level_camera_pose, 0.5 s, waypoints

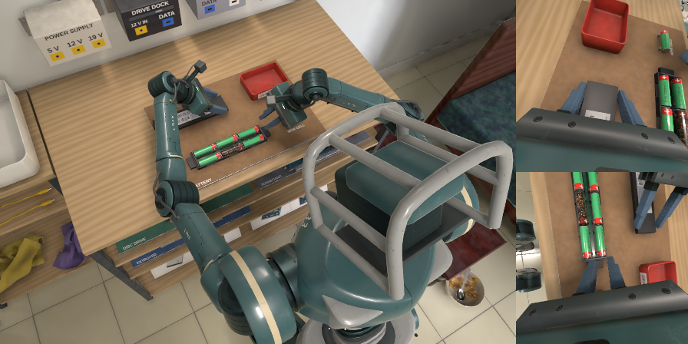R 74 881 618, -49 87 7, -52 -36 77, 21. L -69 919 705, 62 71 32, 47 -1 -88, 56. Base. Camera 1751, 5 89 46, 100 -6 0
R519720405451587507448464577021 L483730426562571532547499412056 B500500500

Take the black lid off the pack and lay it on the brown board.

R515718403449583475454498589021 L483731427562572533547500412045
